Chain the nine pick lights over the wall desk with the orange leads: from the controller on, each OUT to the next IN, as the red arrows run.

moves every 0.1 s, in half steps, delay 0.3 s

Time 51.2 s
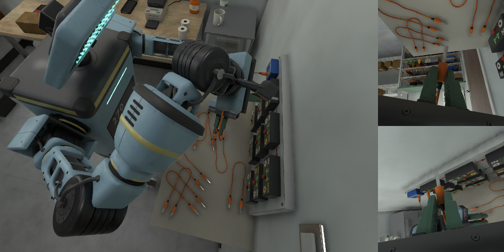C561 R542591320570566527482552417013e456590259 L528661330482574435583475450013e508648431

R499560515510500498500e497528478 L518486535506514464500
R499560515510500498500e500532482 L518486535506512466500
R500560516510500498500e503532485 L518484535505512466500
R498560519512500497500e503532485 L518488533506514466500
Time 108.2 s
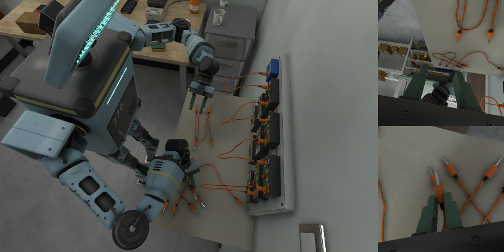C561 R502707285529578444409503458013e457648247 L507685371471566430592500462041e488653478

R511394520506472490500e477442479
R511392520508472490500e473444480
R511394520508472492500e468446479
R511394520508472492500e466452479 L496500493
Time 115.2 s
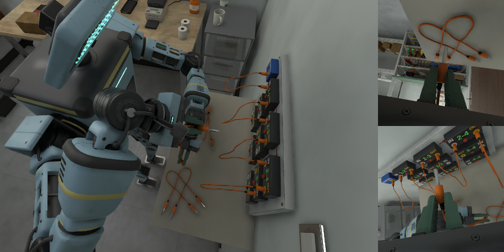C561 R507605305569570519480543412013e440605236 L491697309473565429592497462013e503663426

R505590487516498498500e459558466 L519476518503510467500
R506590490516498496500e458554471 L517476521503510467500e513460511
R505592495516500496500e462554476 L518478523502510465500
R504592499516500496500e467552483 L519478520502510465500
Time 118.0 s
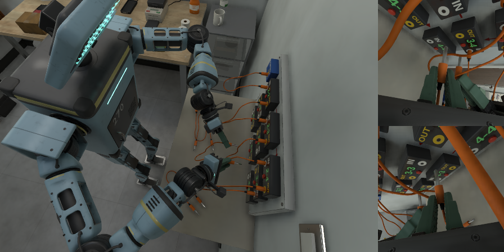C561 R539675304574551545486576437013e439646232 L541675320550549429486423437013e509636437

hold
hold
hold
hold
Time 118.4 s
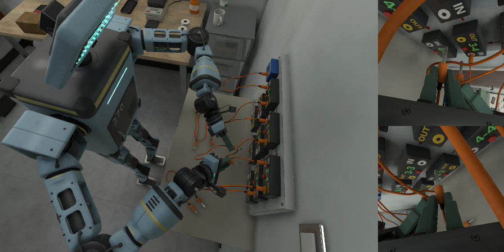C561 R539675304574551545486576437013e439646232 L544676318550549429486423437013e510637433

hold
R527510484 L533510503
R555520471500502500500e524494513 L564518502500502498500
R560518474 L567516497
R550504484 L552504494500500500500
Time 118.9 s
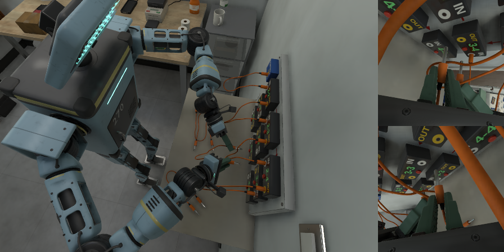C561 R540676304574551545486576437013e440646232 L544676318550549429486423437013e510637433

R535498490 L536498494e501482479
R525498494 L525498494
R525500494 L523500493
R525502494 L525502494
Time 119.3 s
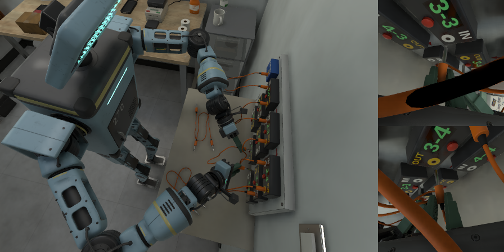C561 R551678299574551544485576437013e444645235 L556679318550549428485423438013e510637430

R525500494 L527500494
R525500494 L527500494
R527500494 L525500494
R529500493 L527500494
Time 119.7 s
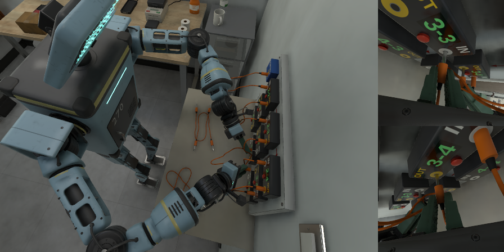C561 R556678298574551544485576437013e448644238 L562679316550549428485423438013e510634427

R531500493 L531500493
R531500493 L529500493
R527500494 L529500493
R531500493502502498500 L533498492
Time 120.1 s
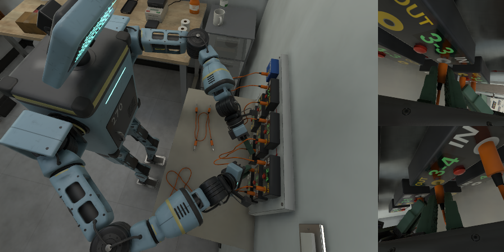C561 R559678297573551544485576437013e451645240 L565679315549549428486423437013e510632423

R531500493
L533498492
hold
hold
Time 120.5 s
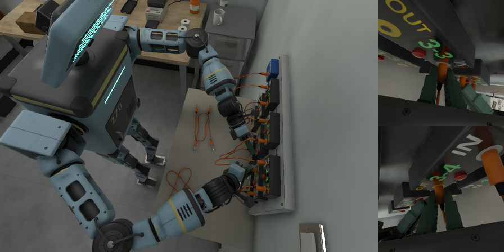C561 R561678297572552545485576437013e452645242 L566679315549550428486423437013e510631422

hold
R517500494 L519500496
R509500496501504496512e496492493 L506500499499498496512
R507500496 L502500500e500508508
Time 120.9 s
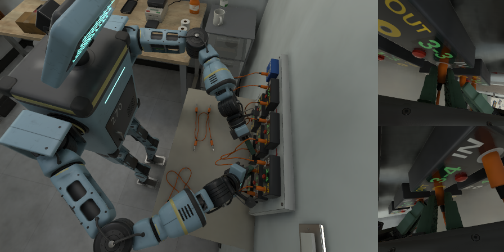C561 R561678297572552545484576437013e453645242 L566679315548550428486424437013e510631422

Le500502502
R498500502
hold
hold
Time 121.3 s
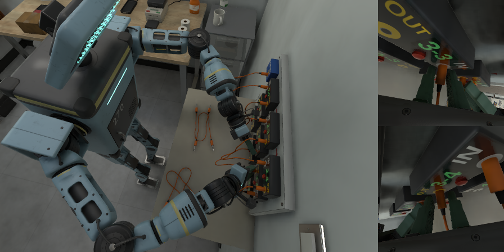C561 R563678296574551545485577438025e452644241 L567678315549549429485424437025e510631423

hold
hold
hold
hold
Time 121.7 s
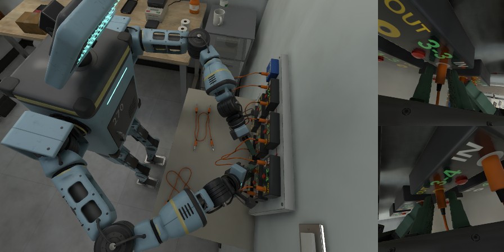C561 R562678296574551544485577438025e452644241 L567679315550549428485424437025e510632423

hold
hold
R500498500
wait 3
R453494502 L457494518
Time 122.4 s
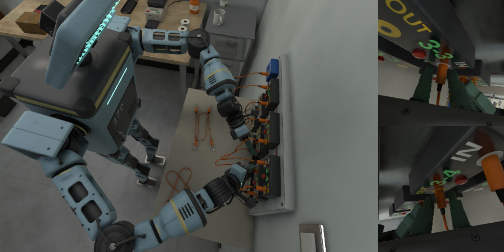C561 R562678296574551544485577438025e452644241 L566679315550549428485424437025e510632423

R407488505 L415488534
R387482507 L397482542e495516575
R385484510 L396480540498500500500e492508565
R387488508 L398484540e491506558
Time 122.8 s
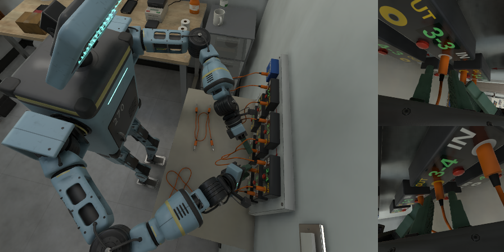C561 R553677297574551544485577438025e445643235 L558678319550549429485424437025e510635431

R389488507 L401486541e489506552
R389486507 L399484544500500502500e488502546
R388492511 L404482547500498508500e489498543
R394502522 L424478552500494518500e488484546
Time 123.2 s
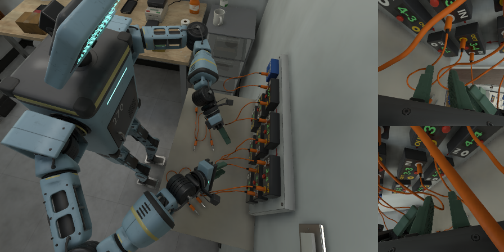C561 R529673299574550544486577437025e428643226 L536674328550549428485423438025e508636444

R428528545 L454482558500492529500e485474553
R478550567496504501500 L487486558500490535500e480468556
R516566576493508504505 L501488557499490539500e478468554
R526562570482514504500 L502484555499490539500
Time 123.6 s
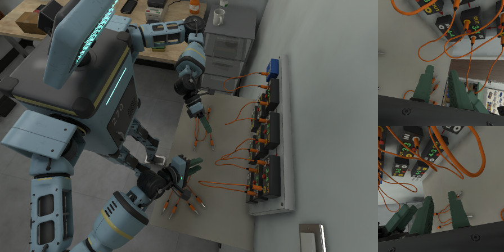C561 R508675305574551545485577437025e417644223 L519669340546554430497422438025e505633455

R520556559475520508505 L498486554498490537504
R516540552473522508500e601540573 L498482552498490535500
R516538543472524511504 L502486553500490537504
R518538541470524513500 L504488552498492537500
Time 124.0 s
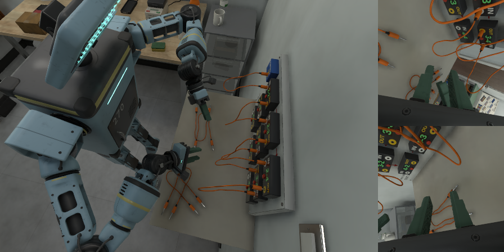C561 R512687319575557534478570432033e431655230 L520667350536564432521424439025e501629464

R520538541470524513503 L504486552498492537503
R520538541473524515500 L502486553498490537500
R520538541473524516504 L502486553498490537503
R522538540473522516500e557506604 L502486553498490537500
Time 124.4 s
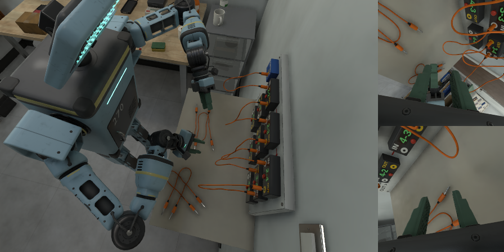C561 R515696329573567508460552424041e452663248 L520664362522571433545432442034e495625474

R522538540475522518500e548502604 L502486553500490537503
R522536540475524518500 L499486551500490537500
R519536539478522519500 L501486551498490537500
R516532535482518519500 L502486553498490537500
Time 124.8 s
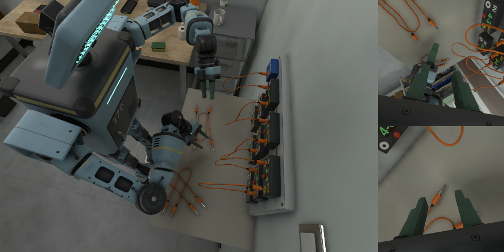C561 R520704338564574481442530424045e466666270 L521661374506575434566447447040e489626481

R515528529485516516500 L502486553498490537500e482498519
R515524527487514513500 L501486551500490535500
R514522524488512511500 L501486551500490535503
R507512515494508508500 L502488543499492531500
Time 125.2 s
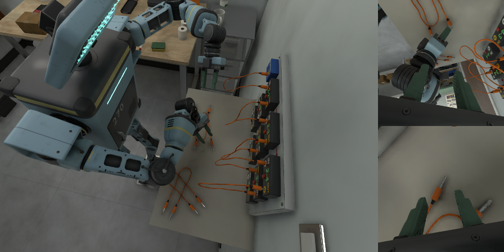C561 R524712346548578460428510432045e473667293 L521658385490574433582468453040e485627486

L502490536498494525500
R500500498500500500500 L501492533499494523500
L500492529501494520500
L500496516501496512500
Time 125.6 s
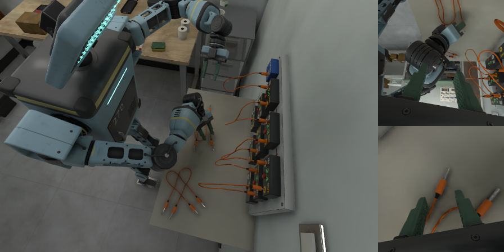C561 R526715350539578451422499437045e474667306 L521655396477569431590489459043e482627489

L501500506
hold
hold
R515522486500498500500
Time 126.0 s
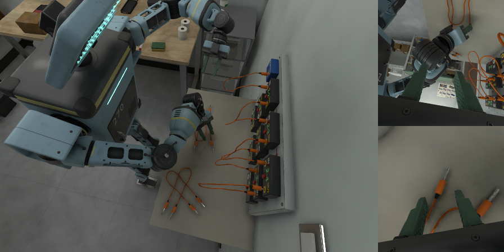C561 R526715350539578451422500437045e474667306 L522653401471566430592500462043e480627490

R527542475500496500500
R523540476 L500500500
R515524486e499500494
R507510494
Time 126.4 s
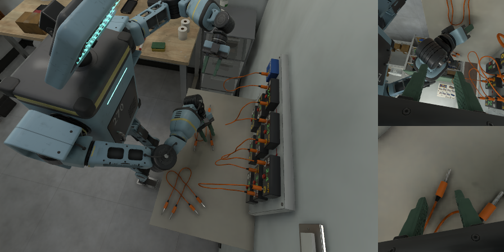C561 R528718348540578451423500436045e474668306 L522653401471566430592500462043e480627490

hold
R500502498500500500460
R500502498500500500460
R500502500500500500460
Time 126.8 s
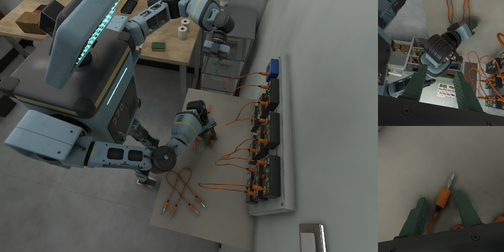C561 R531723345540578452423500436044e473668305 L522653401472566430592500462043e480627490

R500502500500498500471
hold
R500502500
hold
